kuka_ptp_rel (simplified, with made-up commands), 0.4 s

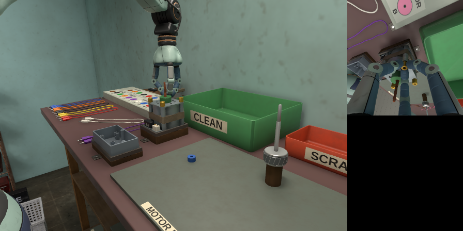R joints -23 44 68 -7 71 80, 532 213 121, -13 -13 -98, 60 -80 3, 9, tips 0 -13 146, 8 7 145, -12 6 146. Torso joints 288. Base. Camera 93 -427 300, 55 77 -31, 80 -59 -5

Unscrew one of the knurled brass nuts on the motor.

PTP_REL {A1 -0.06, A2 -0.33, A3 0.53, A4 -0.09, A5 -0.44, A6 -50.42}
GRIP(0.0)
SET_middle({middle_x 1.1, middle_y 0.0, middle_z -0.4})
